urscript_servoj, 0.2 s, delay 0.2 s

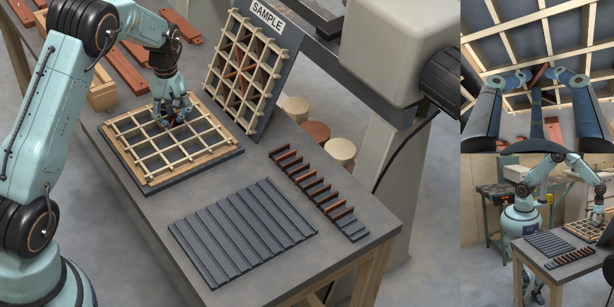R joints -33 32 93 -9 47 -96, 438 287 53, 2 -2 -100, -70 71 -3, 28, tips 0 -18 147, 21 11 148, -22 11 147. Torso joints 244. Base. Camera -65 -781 1092, 38 59 -71, 84 -55 -1
servoj([-0.5750, 0.5574, 1.6204, -0.1564, 0.8255, -1.6772])
rq_move(205)
set_thumb([0.000, -0.018, 0.147])
set_index([0.021, 0.011, 0.148])
set_middle([-0.022, 0.011, 0.147])
set_torso([0.244])
set_base([0.000, 0.000, 0.0000])

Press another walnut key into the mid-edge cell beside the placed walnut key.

servoj([-0.4780, 0.5056, 1.6451, -0.1346, 0.8419, -1.6991])
rq_move(214)
set_thumb([0.000, -0.018, 0.146])
set_index([0.016, 0.010, 0.147])
set_middle([-0.017, 0.010, 0.146])
set_base([0.000, 0.000, 0.0001])
